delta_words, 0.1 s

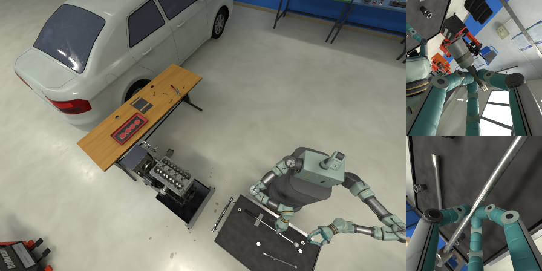R 465 1603 2, -16 84 -53, 62 50 61, 5, tips 0 -15 145, 7 6 143, -2 6 145. L 605 1400 -44, -94 10 -34, 31 -25 -92, 3, tips 0 14 145, 5 -6 143, -4 -6 145. Base. Camera 2515, -7 87 49, 100 9 0

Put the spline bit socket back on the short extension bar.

R right 7 down 31 near 4 tipaway 7 ccw 1 tipleft 3 open 30t500531478i470481472m532476463 L right 58 down 16 near 13 tipaway 4 tipleft 4 open 33t500470479i469521468m532522464 B500500500
